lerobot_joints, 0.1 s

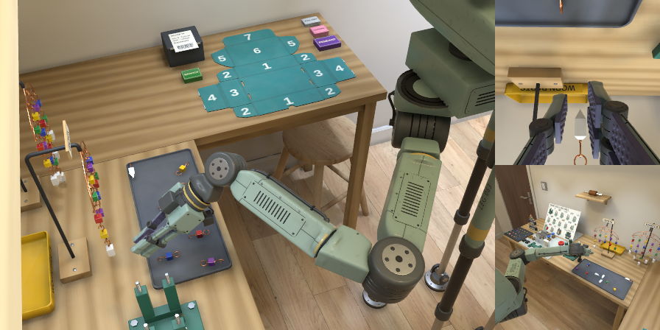R joints -58 83 82 117 -42 -73 -61, 858 8 102, 79 1 -61, -1 100 0, 19. Torso joints 590. Base. Camera 813 714 983, -19 -68 -71, -95 30 -4
{"j1.pos": -58.1, "j2.pos": 82.8, "j3.pos": 82.0, "j4.pos": 116.6, "j5.pos": -41.8, "j6.pos": -72.7, "j7.pos": -61.5, "grip.pos": 16, "t1.pos": 590.4, "forward.pos": 0.0, "left.pos": 0.0, "turn_left.pos": 0.0}

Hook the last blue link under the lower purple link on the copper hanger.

{"j1.pos": -52.0, "j2.pos": 88.7, "j3.pos": 78.0, "j4.pos": 106.1, "j5.pos": -65.5, "j6.pos": -83.1, "j7.pos": -53.5, "grip.pos": 16, "t1.pos": 587.0, "forward.pos": -0.3, "left.pos": 0.1, "turn_left.pos": 0.0}
